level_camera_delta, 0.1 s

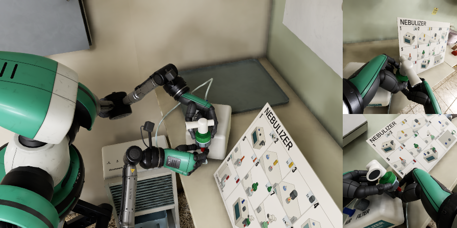R 44 778 764, 63 34 70, 74 1 -67, 1, tips 15 36 124, 16 59 125, 7 44 69, -10 40 61, -21 39 55. L 48 725 774, 1 69 -72, -100 0 -1, 24, tips 16 -19 124, 16 -73 125, 7 -45 63, -10 -44 56, -22 -42 51. Base. Camera 867, -4 64 77, 100 7 0

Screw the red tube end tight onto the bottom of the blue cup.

R502500499500481500499t502522491i504479491m500500498r500500498l500500499 L500505499501500501485t499471492i503528491m500500500r500501500l500500500
